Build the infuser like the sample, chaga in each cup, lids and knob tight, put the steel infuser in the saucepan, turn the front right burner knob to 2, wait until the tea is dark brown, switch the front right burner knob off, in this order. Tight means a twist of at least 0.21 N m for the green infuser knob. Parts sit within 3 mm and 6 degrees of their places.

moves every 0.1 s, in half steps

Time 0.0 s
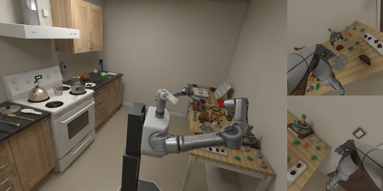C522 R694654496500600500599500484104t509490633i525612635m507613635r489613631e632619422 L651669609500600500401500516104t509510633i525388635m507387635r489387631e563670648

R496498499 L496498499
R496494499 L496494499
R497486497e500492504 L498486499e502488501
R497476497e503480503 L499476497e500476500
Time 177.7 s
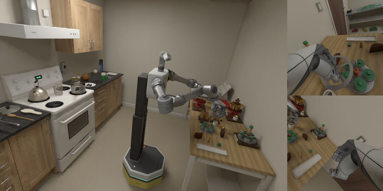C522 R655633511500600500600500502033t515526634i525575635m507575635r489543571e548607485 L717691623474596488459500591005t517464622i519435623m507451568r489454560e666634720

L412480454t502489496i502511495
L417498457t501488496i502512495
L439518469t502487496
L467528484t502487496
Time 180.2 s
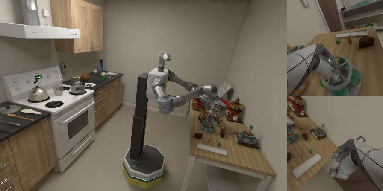C522 R655633511500600500600500502033t515526634i525575635m507575635r489543571e548607485 L701713614477597491464500593004t517463622i519436623m507451568r489454560e662645718

L499522504t502489496i502510496
L499506502500500500500t501491497i501509496
L499498502t501492497i501507497
Lt501496498i501504498
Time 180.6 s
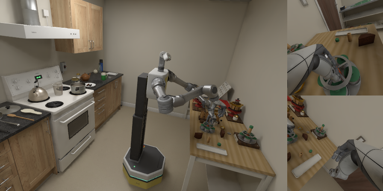C522 R655633511500600500600500502033t515526634i525575635m507575635r489543571e548607485 L701717615477597491465500593003t518463622i519436623m507451568r489454560e661647717

Lt500497499i500503499
Lt500499500i500501500
L499498502t500500501i500501500
Lt500501500i500500499
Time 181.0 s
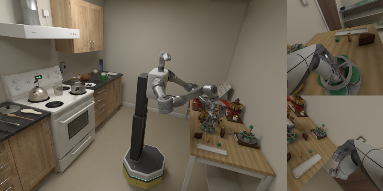C522 R655633511500600500600500502033t515526634i525575635m507575635r489543571e548607485 L701717615477597491464500593004t517463622i518435624m507451568r489454560e661647717

Li500499499
Lt500501499
Lt500503500i500497500
Lt499507500i499493500m500501504r500501503
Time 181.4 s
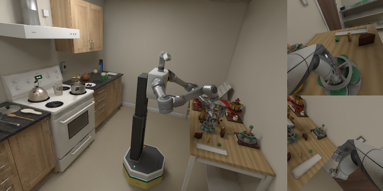C522 R655633511500600500600500502033t515526634i525575635m507575635r489543571e548607485 L701717615477597491464500593007t517465622i518433623m507451568r489454560e661647717

Lt499510500i499490500m500502507r500501506
Lt498511500i498489500m500502508r500501506
Lm500500506r500501506
Lm500500505r500501505
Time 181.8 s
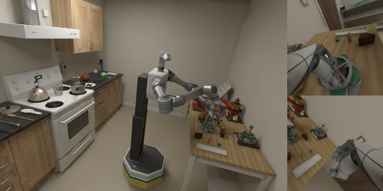C522 R655633511500600500600500502033t515526634i525575635m507575635r489543571e548607485 L701717615477597491464500593023t515476622i517421623m507453576r489455566e661647717

Lt500502500r500501504
Lm500500502
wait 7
L499496502
L499490502
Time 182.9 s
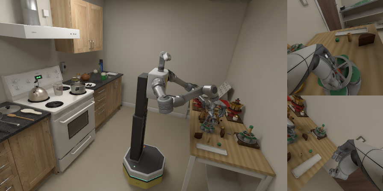C522 R655633511500600500600500502033t515526634i525575635m507575635r489543571e548607485 L701717615477597491464500593027t515479622i517420623m507453580r489456571e661647717

L498460499
L492432488
L479430454500498500500
L466448416501496498500
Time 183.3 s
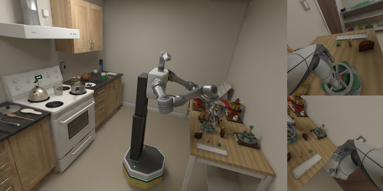C522 R655633511500600500600500502033t515526634i525575635m507575635r489543571e548607485 L699705610477597490464501593027t515479622i517420623m507453580r489456571e664643716

L460482393501492498500
L457508383501490498500
L454524382501490498500
L453530384501490496500
